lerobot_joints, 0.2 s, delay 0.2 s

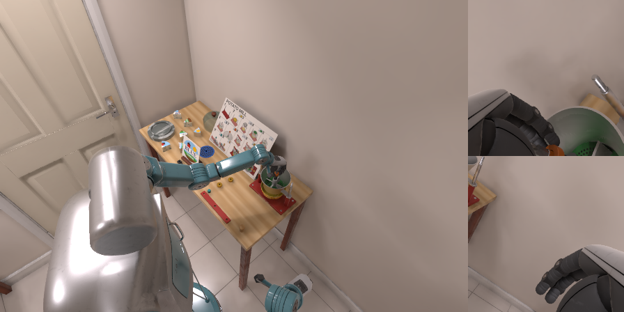R joints 42 39 -41 120 40 -86 35, 458 -164 290, -2 2 -100, 95 32 -2, 40, tips 16 20 124, 24 75 125, 7 75 125. L joints 39 18 -5 68 7 -67 15, 615 369 190, 2 3 -100, -96 -28 -3, 15, tips 14 -32 123, 24 -61 124, 6 -63 125. Torso joints 454. Base. Camera 211 -335 1211, 17 64 -75, 97 -25 0
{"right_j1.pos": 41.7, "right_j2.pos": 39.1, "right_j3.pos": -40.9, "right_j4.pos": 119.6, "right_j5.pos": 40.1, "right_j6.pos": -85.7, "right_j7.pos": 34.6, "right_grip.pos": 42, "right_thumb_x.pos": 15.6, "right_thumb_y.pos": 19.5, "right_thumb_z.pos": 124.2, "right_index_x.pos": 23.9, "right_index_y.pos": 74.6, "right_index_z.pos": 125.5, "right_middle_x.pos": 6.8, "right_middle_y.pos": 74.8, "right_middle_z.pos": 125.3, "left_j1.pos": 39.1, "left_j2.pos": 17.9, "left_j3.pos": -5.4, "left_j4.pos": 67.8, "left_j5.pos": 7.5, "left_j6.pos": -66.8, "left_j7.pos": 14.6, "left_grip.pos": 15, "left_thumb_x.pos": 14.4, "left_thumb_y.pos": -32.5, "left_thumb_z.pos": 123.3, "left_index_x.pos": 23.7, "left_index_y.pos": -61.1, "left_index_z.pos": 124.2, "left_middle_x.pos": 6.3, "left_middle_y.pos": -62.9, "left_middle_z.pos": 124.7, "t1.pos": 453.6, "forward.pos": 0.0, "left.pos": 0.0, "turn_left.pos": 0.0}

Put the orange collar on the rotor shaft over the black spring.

{"right_j1.pos": 41.7, "right_j2.pos": 39.1, "right_j3.pos": -40.9, "right_j4.pos": 119.6, "right_j5.pos": 40.1, "right_j6.pos": -85.7, "right_j7.pos": 34.6, "right_grip.pos": 42, "right_thumb_x.pos": 15.5, "right_thumb_y.pos": 19.7, "right_thumb_z.pos": 124.2, "right_index_x.pos": 23.7, "right_index_y.pos": 74.2, "right_index_z.pos": 125.5, "right_middle_x.pos": 6.7, "right_middle_y.pos": 74.9, "right_middle_z.pos": 125.3, "left_j1.pos": 38.9, "left_j2.pos": 17.8, "left_j3.pos": -5.4, "left_j4.pos": 67.2, "left_j5.pos": 7.4, "left_j6.pos": -66.0, "left_j7.pos": 14.6, "left_grip.pos": 0, "left_thumb_x.pos": 15.4, "left_thumb_y.pos": -49.5, "left_thumb_z.pos": 117.3, "left_index_x.pos": 21.7, "left_index_y.pos": -53.1, "left_index_z.pos": 121.2, "left_middle_x.pos": 6.3, "left_middle_y.pos": -52.9, "left_middle_z.pos": 119.7, "t1.pos": 453.6, "forward.pos": 0.0, "left.pos": 0.2, "turn_left.pos": 0.0}
